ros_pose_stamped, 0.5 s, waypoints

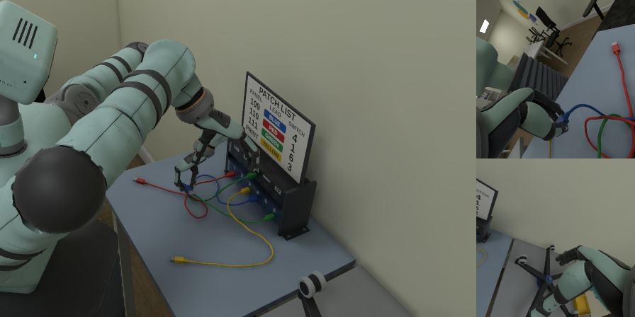R 405 0 1309, 0 0 -100, 100 0 0, 81, tips 13 -10 103, 18 89 104, 3 90 105. L 293 390 901, 9 -16 -98, 87 49 0, 10, tips 13 -27 104, 20 -50 105, 5 -49 105. Base. Camera 420 -664 1824, 1 80 -61, 100 4 8
right_pose: {position: {x: 0.4048, y: -0.0004, z: 1.3087}, orientation: {x: -0.707, y: -0.707, z: 0.001, w: 0.002}}
right_gripper: {position: 0.0806}
right_thumb: {thumb_x: 0.0126, thumb_y: -0.0103, thumb_z: 0.1033}
right_index: {index_x: 0.0178, index_y: 0.0890, index_z: 0.1043}
right_middle: {middle_x: 0.0034, middle_y: 0.0896, middle_z: 0.1053}
left_pose: {position: {x: 0.2931, y: 0.3896, z: 0.9009}, orientation: {x: 0.502, y: 0.860, z: -0.047, w: 0.082}}
left_gripper: {position: 0.0099}
left_thumb: {thumb_x: 0.0129, thumb_y: -0.0267, thumb_z: 0.1044}
left_index: {index_x: 0.0198, index_y: -0.0497, index_z: 0.1055}
left_middle: {middle_x: 0.0046, middle_y: -0.0488, middle_z: 0.1053}
base: {forward: 0.0000, left: 0.0000, turn_left: 0.000}

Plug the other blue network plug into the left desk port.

right_pose: {position: {x: 0.4050, y: -0.0002, z: 1.3086}, orientation: {x: -0.707, y: -0.707, z: 0.001, w: 0.002}}
left_pose: {position: {x: 0.3186, y: 0.4315, z: 0.9190}, orientation: {x: 0.237, y: 0.967, z: -0.021, w: 0.093}}
left_gripper: {position: 0.0000}
left_thumb: {thumb_x: 0.0140, thumb_y: -0.0408, thumb_z: 0.0999}
left_index: {index_x: 0.0186, index_y: -0.0437, index_z: 0.1035}
left_middle: {middle_x: 0.0044, middle_y: -0.0409, middle_z: 0.1018}
base: {forward: 0.0002, left: 0.0002, turn_left: 0.000}
